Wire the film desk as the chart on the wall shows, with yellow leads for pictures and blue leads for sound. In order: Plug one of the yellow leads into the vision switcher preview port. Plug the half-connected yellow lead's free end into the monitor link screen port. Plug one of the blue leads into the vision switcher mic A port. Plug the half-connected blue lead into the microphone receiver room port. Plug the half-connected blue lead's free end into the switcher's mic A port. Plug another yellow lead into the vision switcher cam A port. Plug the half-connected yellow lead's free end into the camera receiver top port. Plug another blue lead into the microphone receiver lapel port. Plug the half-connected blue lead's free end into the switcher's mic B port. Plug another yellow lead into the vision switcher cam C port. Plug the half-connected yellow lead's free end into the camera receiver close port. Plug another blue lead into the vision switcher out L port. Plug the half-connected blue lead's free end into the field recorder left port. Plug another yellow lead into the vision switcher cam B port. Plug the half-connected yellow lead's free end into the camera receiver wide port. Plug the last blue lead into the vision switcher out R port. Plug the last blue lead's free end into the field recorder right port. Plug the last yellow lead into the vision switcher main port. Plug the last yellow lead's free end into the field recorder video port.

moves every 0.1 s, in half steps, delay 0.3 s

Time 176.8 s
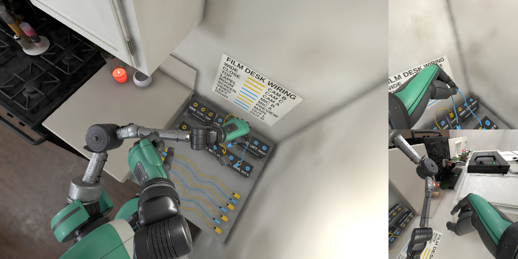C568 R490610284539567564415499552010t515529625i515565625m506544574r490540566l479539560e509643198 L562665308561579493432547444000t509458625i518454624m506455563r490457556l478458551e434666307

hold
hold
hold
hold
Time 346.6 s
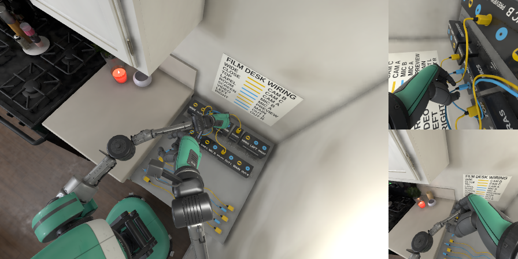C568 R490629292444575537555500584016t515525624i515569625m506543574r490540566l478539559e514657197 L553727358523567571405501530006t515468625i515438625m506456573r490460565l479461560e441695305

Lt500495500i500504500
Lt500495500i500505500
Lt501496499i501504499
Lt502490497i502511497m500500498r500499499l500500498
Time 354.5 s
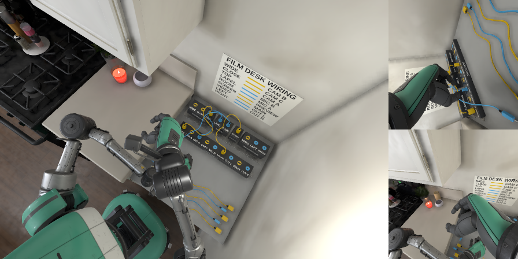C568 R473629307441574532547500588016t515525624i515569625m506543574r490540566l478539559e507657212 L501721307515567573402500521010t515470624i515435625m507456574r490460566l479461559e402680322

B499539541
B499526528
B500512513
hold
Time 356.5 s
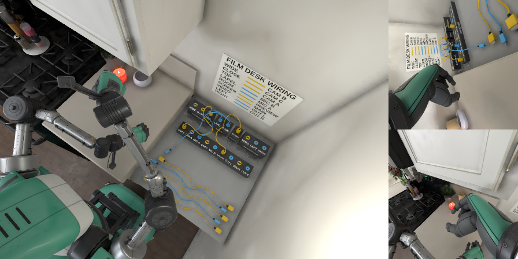C568 R434634335435574516524500597015t515526624i515569625m506543574r490540566l478539559e485661251 L454715334501567574400500502010t515470624i515435625m507456574r490460566l479461559e353677336

R553592490500480500500m500500501
R553592490498480500500i500499500e542568477
R553590490498482500500i499500500e536564475
R553590488500482500500i500499500e532564475
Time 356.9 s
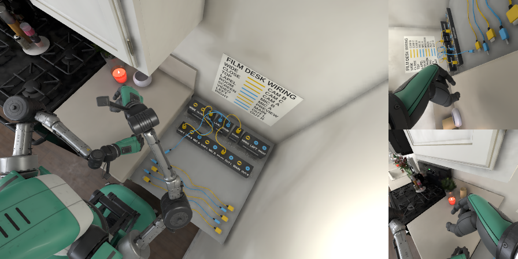C568 R444653333433574507509499600013t515528624i515567625m506543574r490540566l478539559e497676250 L448721324501567574400500502010t515470624i515435625m507456574r490460566l479461559e353678336

R553592488500482500500t500501500e526566478
R553592490500482500500e520562480 L500500500
R551592490500482500500e516554477
R551592490500482500500i500499500e512552481
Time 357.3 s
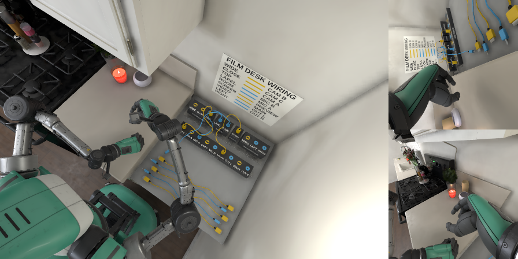C568 R456673330433574498496500600013t515527624i515567625m506543574r490540566l478539559e506690245 L448721324501567574400500502010t515470624i515435625m507456574r490460566l479461559e353678336

R551592490500482500500e509544483
R551594492498482500500
R551592492500482498500
R549594490500482498500i500499500
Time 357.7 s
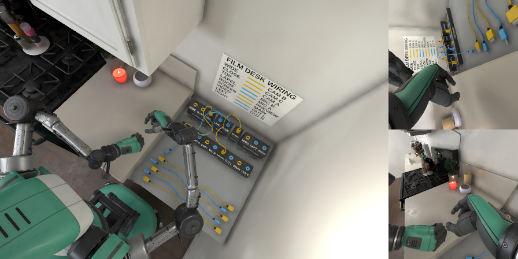C568 R467693328434574489483499598012t515528624i515566625m506543574r490540566l478539559e509703240 L448721324501567574400500502010t515470624i515435625m507456574r490460566l479461559e353678336

R547594490500482500500
R545590492500482500500t500505499i500495499m500500499
R541586493500482500500t500501500i499500500m500501500
R537580495500482498500t500504499i500496499m500500499
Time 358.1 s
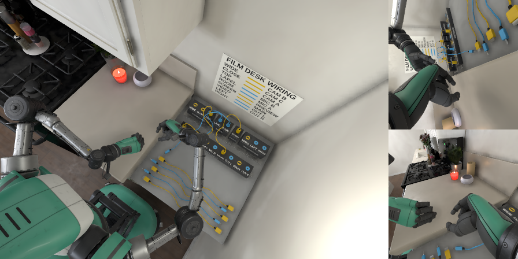C568 R477713326436574480470500595012t515528624i516566625m506543574r490540566l478539559e510712237 L448721324501567574400500502010t515470624i515435625m507456574r490460566l479461559e353678336

R531572495500482498500t500499500i500501500m500500501
R524562496500482498500
R518554498500482500500
R514544497500484500500
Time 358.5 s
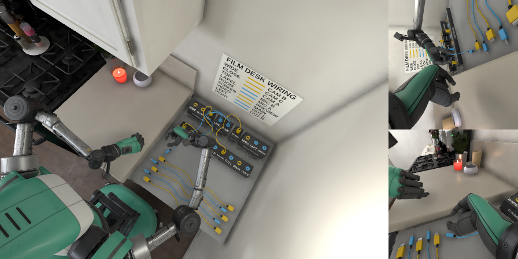C568 R486731324439574472457500590007t515531624i515563625m506543574r490540566l478539559e508718238 L448721324501567574400500502010t515470624i515435625m507456574r490460566l479461559e353678336

R510536499500488498500
R506526499
R504516498
R502508498500500500500
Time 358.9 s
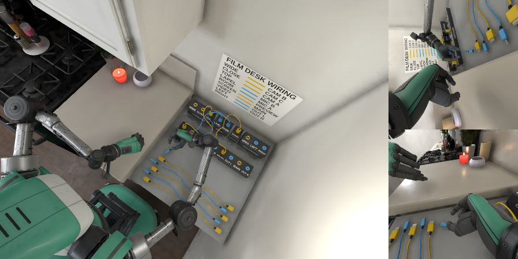C568 R490742323443574464447500585009t515530624i515564625m506543575r490540566l478539559e504720243 L448721324501567574400500502010t515470624i515435625m507456574r490460566l479461559e353678336

hold
hold
hold
R500498500
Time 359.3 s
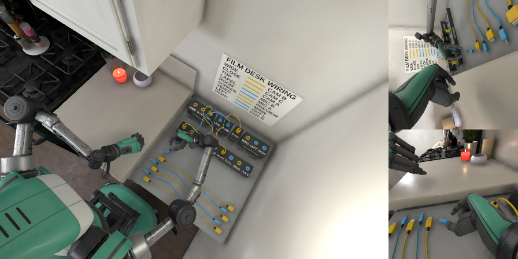C568 R491745323444574463445500584009t515530624i515564625m506543575r490540566l478539559e503720245 L448721324501567574400500502010t515470624i515435625m507456574r490460566l479461559e353678336

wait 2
R492504495e507500493
R485512491
R481520486
R481524486500498500500
R485526489
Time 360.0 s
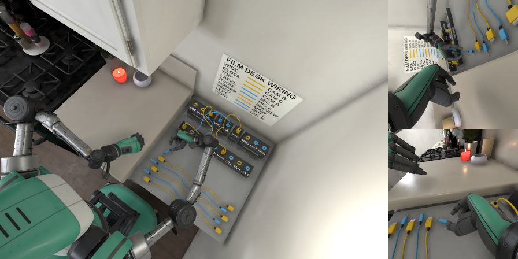C568 R490745323444574464445500584009t515530624i515564625m506543575r490540566l478539559e504720244 L448721324501567574400500502010t515470624i515435625m507456574r490460566l479461559e353678336

R489526493
R492522495
R496514498
R500508498
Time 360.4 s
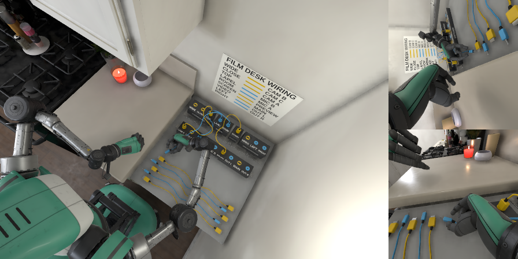C568 R487750320445574463444500583009t515530624i515564625m506543575r490540566l478539559e505724240 L448721324501567574400500502010t515470624i515435625m507456574r490460566l479461559e353678336

Rt499501500i500499500
Rt499510497i501490497m500500498r500500498l501500499
Rt501519494i503481494m500500497r500500497l501500497
R498504500t501525490i504477490m500500497r500500497
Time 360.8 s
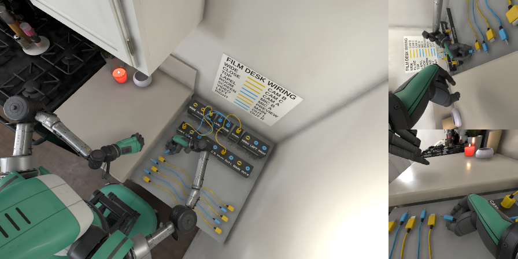C568 R486753319444574463444500583009t516530624i516564625m506543575r490540566l478539559e505725239 L448721324501567574400500502010t515470624i515435625m507456574r490460566l479461559e353678336

Rt501526489i504476489m500500497r500500497l500500497
R500500500m500500497r500500497
R500494500i503476488m500500497r500500497l500500498
R500488500t501526488i504474487m500500497r500500497l501501498
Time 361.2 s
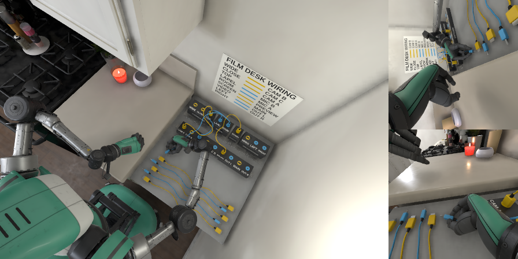C568 R486753319444574463444500583000t518536622i517558624m506543572r490540563l479539557e505726239 L448721324501567574400500502010t515470624i515435625m507456574r490460566l479461559e353678336

R500480500t502524490i504477489m500500497l501501498
R500474500t501516494i503484494m500500497r500501497l500501498
R500476500t500510497i502489497m500500497l500500498
R498482500m500500497l500501498
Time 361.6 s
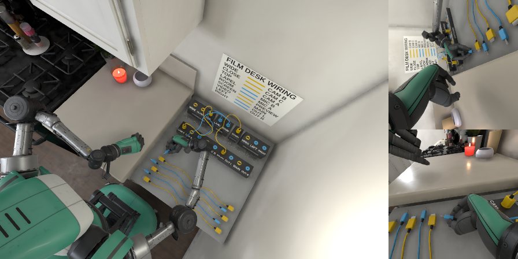C568 R486753319444574463445500583000t516537623i516558624m507544568r490540560l479540554e505725239 L448721324501567574400500502010t515470624i515435625m507456574r490460566l479461559e353678336

R500490500t500511497m500501498r499501499l500501499
R500494500t501512496i502488496
hold
Rm500501499r500502499
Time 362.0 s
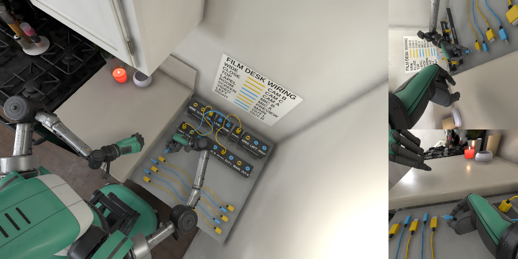C568 R486748319445574463444500583000t516536623i517558625m507544565r491541557l479541552e505724239 L448721324501567574400500502010t515470624i515435625m507456574r490460566l479461559e353678336

R500498498
R504488498504498494500
R508476499513498487500
R518462500520496480500
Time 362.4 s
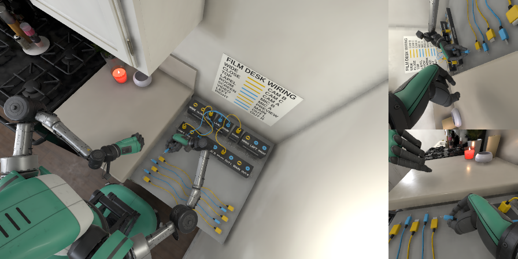C568 R486747319444574463444500583000t516536623i517558625m507545563r490541556l478542551e505724239 L448721324501567574400500502010t515470624i515435625m507456574r490460566l479461559e353678336

R528454498524494476500
R538450497526492474500e520466482
R546452498528492474500
R552458498526494474500
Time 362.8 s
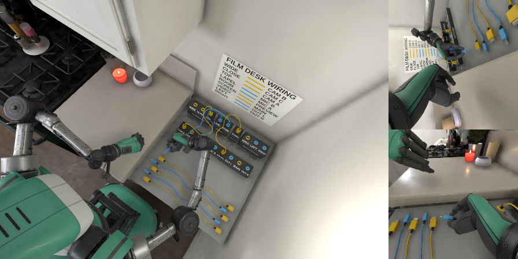C568 R487744320450580467444498582001t516536623i517558625m507546562r490543556l478542551e507722237 L448721324501567574400500502010t515470624i515435625m507456574r490460566l479461559e353678336

R554462499526494474500
R556468499526494474500
R558472499528492474500
R560478499526492472500
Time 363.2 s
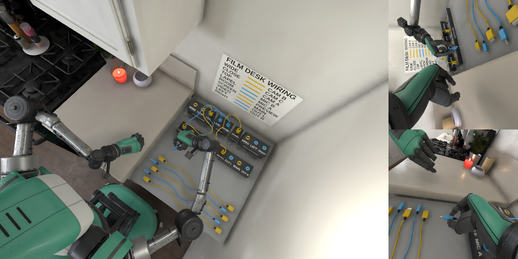C568 R498734320470594484438493578000t516536623i517558625m507546562r490543556l478542551e511715234 L448721324501567574400500502010t515470624i515435625m507456574r490460566l479461559e353678336

R560480499526494472500
R560484497526494474500
R562488497528494474500
R564494497528494474500
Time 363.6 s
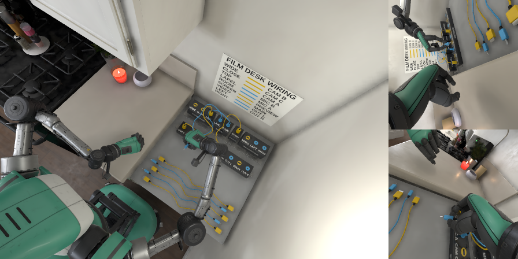C568 R512728321489599502432491573000t516536623i517558625m507546562r490543556l478542551e513712230 L448721324501567574400500502010t515470624i515435625m507456574r490460566l479461559e353678336

R564500499526494474500
R560504499526492474500
R558510499526494472500e507508468
R550516498526494472500
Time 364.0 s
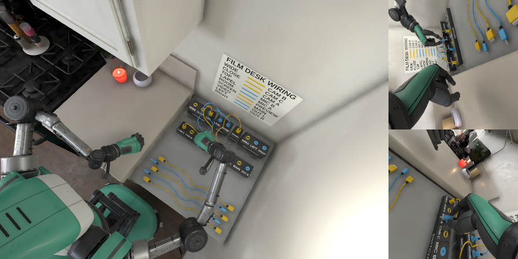C568 R524726321505598520428490568000t516536623i517558625m507546562r490543556l478542551e515712225 L448721324501567574400500502010t515470624i515435625m507456574r490460566l479461559e353678336

R543520496526494474500
R532524497528492474500
R524528498526494474500
R516526497522496480500
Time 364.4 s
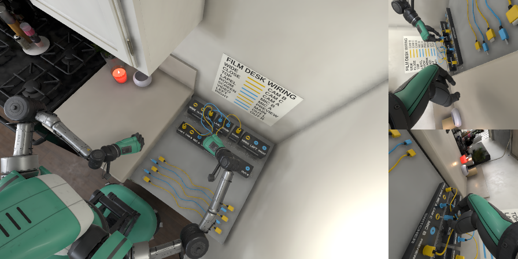C568 R539728322523588541422492562000t516536623i517558625m507546562r490543556l478542551e516714219 L448721324501567574400500502010t515470624i515435625m507456574r490460566l479461559e353678336

R510522497515496487500
R504518498
R502512500502500498500
hold
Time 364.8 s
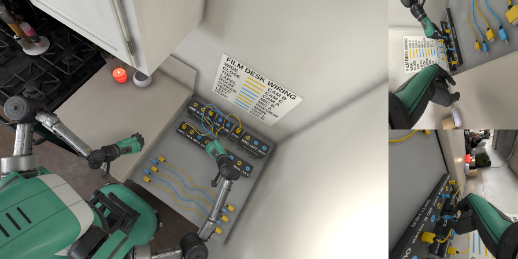C568 R545732322535574557418495557000t516536623i517558625m507546562r490543556l478542551e516720211 L448721324501567574400500502010t515470624i515435625m507456574r490460566l479461559e353678336

hold
hold
R500500500
hold
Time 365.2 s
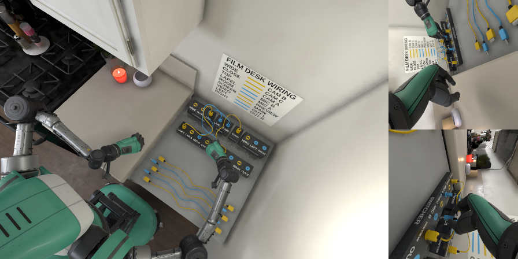C568 R546735322537571560417495556000t516536623i517558625m507546562r490543556l478542551e515722210 L448721324501567574400500502010t515470624i515435625m507456574r490460566l479461559e353678336

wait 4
R498498500
hold
hold
hold
R500508498506500502500
R502514498512500503500
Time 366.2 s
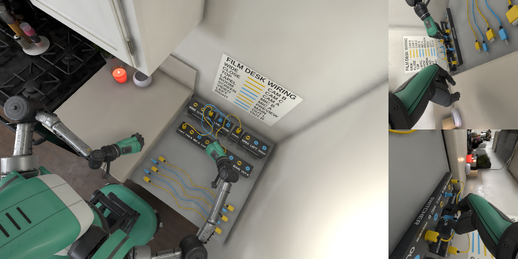C568 R545735322537571560417495556000t516536623i517558625m507546562r490543556l478542551e515722210 L448721324501567574400500502010t515470624i515435625m507456574r490460566l479461559e353678336

R504514498510500503500
R502506498
R500504500
R500504500
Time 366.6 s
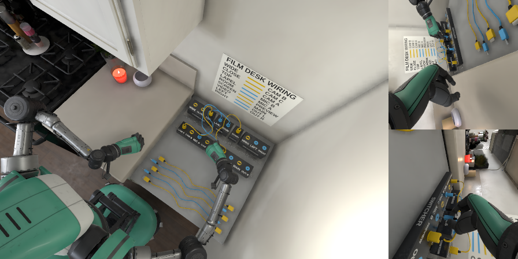C568 R546737322536569563417491556000t516536623i517558625m507546562r490543556l478542551e515723208 L448721324501567574400500502010t515470624i515435625m507456574r490460566l479461559e353678336

R500504500
R500504500
R500504500
R500506500
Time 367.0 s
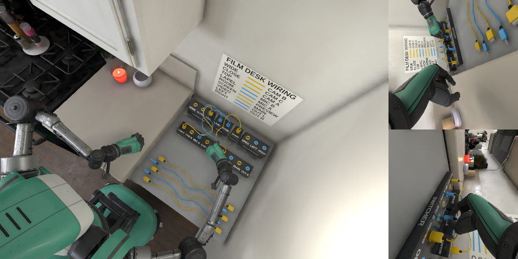C568 R546738322535568564418491556000t516536623i517558625m507546562r490543556l478542551e515724208 L448721324501567574400500502010t515470624i515435625m507456574r490460566l479461559e353678336

R500506498
R500506498
hold
hold
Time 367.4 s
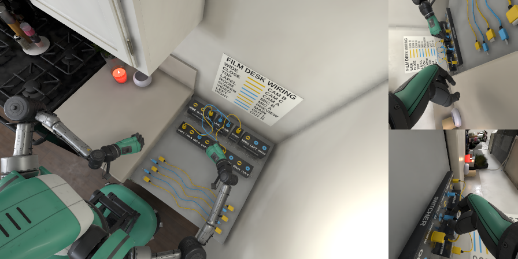C568 R546739322535568564418490556000t516536623i517558625m507546562r490543556l478542551e515725208 L448721324501567574400500502010t515470624i515435625m507456574r490460566l479461559e353678336

hold
R500506500
R502508500
R502510500t501514496i501486495
R504512500t502517494i502483493
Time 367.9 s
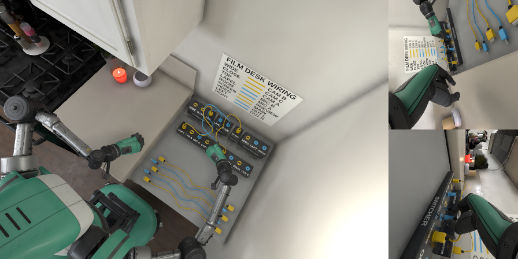C568 R546740322535568564418490556000t515537623i517558625m507546562r490543556l478542551e514725207 L448721324501567574400500502010t515470624i515435625m507456574r490460566l479461559e353678336

R504512500t503520492i503480491
R502508500t504522490i504476489
Rt504525489i505474488
Rt504527487i505471485
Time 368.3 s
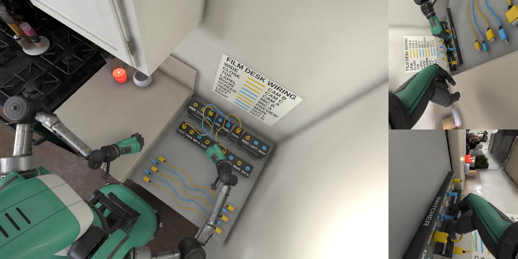C568 R546741322535568564417490556000t514537623i516559625m507545562r490543556l478542551e514725208 L448721324501567574400500502010t515470624i515435625m507456574r490460566l479461559e353678336

Rt505527487
hold
Ri505471485
hold
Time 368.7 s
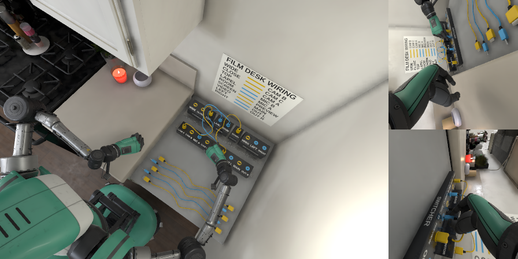C568 R546741322535568564417490556000t514538623i516558625m507545562r490543556l478542551e514726207 L448721324501567574400500502010t515470624i515435625m507456574r490460566l479461559e353678336

hold
R502504500
R500502500t504521491i504478490
R500500500t501507498i501492498
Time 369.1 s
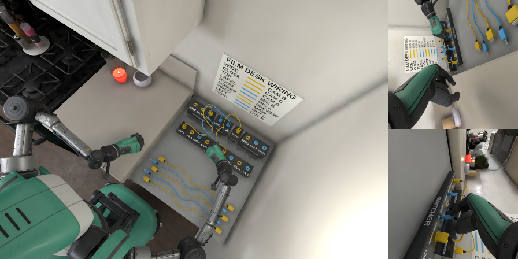C568 R546741322535568564417490556000t514538623i516558625m507545562r490543556l478542551e514726207 L448721324501567574400500502010t515470624i515435625m507456574r490460566l479461559e353678336

R500498500t500499500i500501500
R500494502498500496500t500499500i500501500
R498488502497500492500t500499500i500501500
R498482504497500490500t500499500i500501500
R498480504497500490500
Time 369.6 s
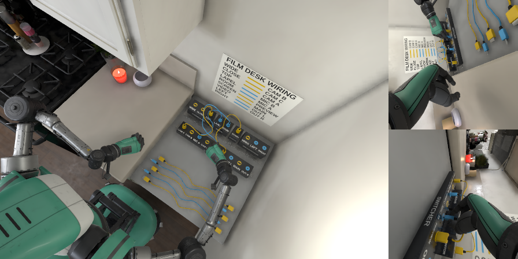C568 R546741322535568564418491556002t514536623i516560625m507545562r490543556l478542551e514726207 L448721324501567574400500502010t515470624i515435625m507456574r490460566l479461559e353678336

R498480502497500492500t500499499
R498486502497500492500t500498500m500500502r500499502l500499501e504484500
R500492500t501497501m500500504r500498504l500499503
R500496500498500498500i500501500m500499505r500499503l500499503
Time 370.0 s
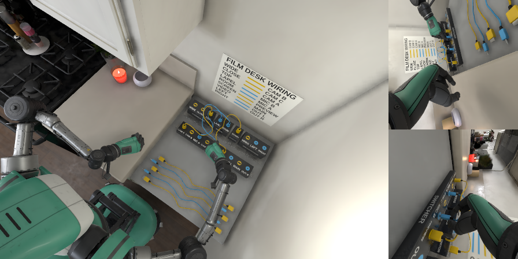C568 R546738323540567562417498556004t514535623i516561625m507545562r490543556l478542551e515724208 L448721324501567574400500502010t515470624i515435625m507456574r490460566l479461559e353678336

Rt500498501m500498507r500499506l501499506
Rt500499500m500499504
Rt500499500r500500504l500500503
Rm499500502r500500502l500500502
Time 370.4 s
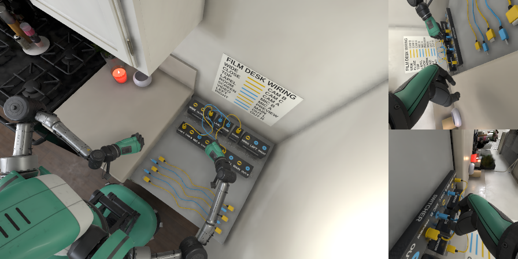C568 R546737323542567561417501556006t515532624i516562625m507545566r490541559l478541554e515722208 L448721324501567574400500502010t515470624i515435625m507456574r490460566l479461559e353678336

Rr500500502
R500502502m500500502
R500504502t500502500i500498500m500500503r500499501l500499501
R500504502t500504500i500496500
Rt500504500i500495500
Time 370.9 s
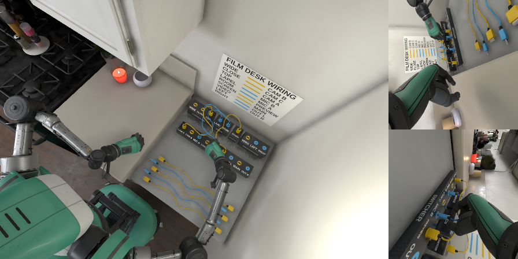C568 R546737323542567561417502556007t515531624i516563625m506543572r490541565l479540559e515722208 L448721324501567574400500502010t515470624i515435625m507456574r490460566l479461559e353678336

Rt500504500i500495500
Rt500504500i500495500
Rt500504500i501495500
Rt500504500i501495500
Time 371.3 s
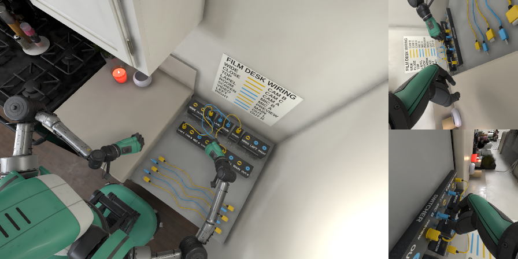C568 R546737323542567561417502556001t515535624i516558625m506543574r490540566l478539560e515722209 L448721324501567574400500502010t515470624i515435625m507456574r490460566l479461559e353678336

Rt500503499i500496499l501500499
Rt501510497i502489496m500500498r500501499l501501498
Rt502516495i503484494m500500497r500500497l501500497
Rt502517494i503483493m500500497l501500497
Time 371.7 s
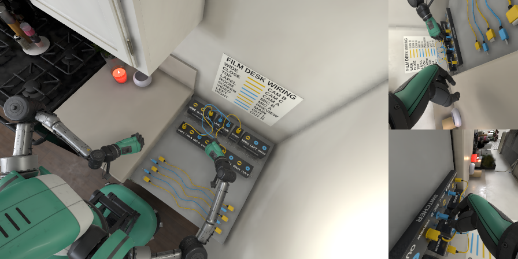C568 R546737323542567561417502556000t515537625i516555627m506543574r490540566l478539560e515722209 L448721324501567574400500502010t515470624i515435625m507456574r490460566l479461559e353678336

Rm500500497r500500497
Rm500500497r500500497l500500497
R500504498i503483494m500500497r500500497
R500506498m500500497r500500497l500500498
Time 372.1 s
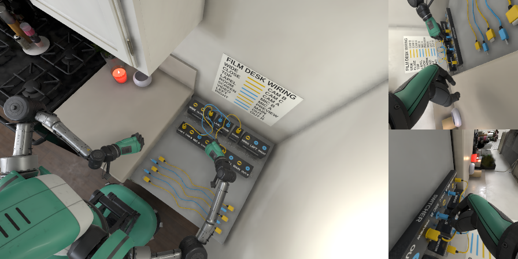C568 R546737323542567561417502556000t515538625i517554626m506544572r490540563l479539557e515722209 L448721324501567574400500502010t515470624i515435625m507456574r490460566l479461559e353678336

R502510498m500500497r500501497l500501498
R502516498500500502500
R502520498m500500497r499501498l500501498
R504522498
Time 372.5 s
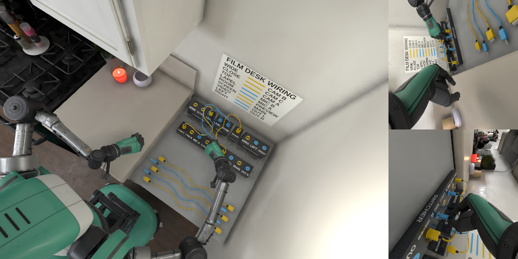C568 R546737323542567561417501556000t514538624i517554626m506544567r491540559l479539554e515722208 L448721324501567574400500502010t515470624i515435625m507456574r490460566l479461559e353678336

R506524499
R506526499i503482493m500501499r500501499l500501499
R508524499
R508528501
